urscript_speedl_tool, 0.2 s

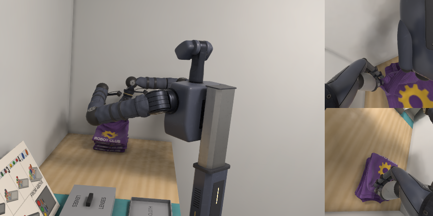R -174 554 2193, -1 89 46, -32 43 -84, 0, tips 14 40 124, 22 51 125, 4 49 126, -13 47 122, -28 49 109. L -317 559 2178, 0 100 4, 24 3 -97, 0, tips 14 -40 125, 22 -53 126, 4 -53 126, -13 -47 121, -28 -49 109. Base. Camera 1536, 2 21 98, 100 -9 0

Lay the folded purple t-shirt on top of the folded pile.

speedl(in_tool([-0.003, -0.004, 0.022, -0.04, -0.01, 0.01]), a=5) # right
rq_move(255) # right
set_thumb([0.000, 0.000, 0.000]) # right
set_index([0.000, 0.000, 0.000]) # right
set_middle([0.000, 0.000, 0.000]) # right
set_ring([0.000, 0.000, 0.000]) # right
set_little([0.000, 0.000, 0.000]) # right
speedl(in_tool([0.007, -0.017, 0.017, 0.00, 0.00, 0.00]), a=5) # left
rq_move(255) # left
set_thumb([0.000, 0.000, 0.000]) # left
set_index([0.000, 0.000, 0.000]) # left
set_middle([0.000, 0.000, 0.000]) # left
set_ring([0.000, 0.000, 0.000]) # left
set_little([0.000, 0.000, 0.000]) # left
set_base([0.000, 0.000, 0.00])
